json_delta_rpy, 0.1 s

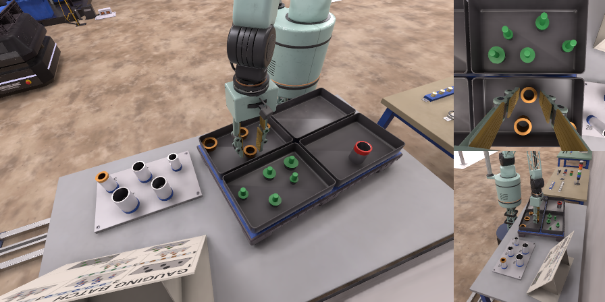R -457 -486 119, 0 0 -100, -100 -1 0, 58. Base. Camera -647 -920 666, 16 62 -77, 94 -32 -7

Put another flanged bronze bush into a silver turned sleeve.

{"arm": {"grip": 0.10}}
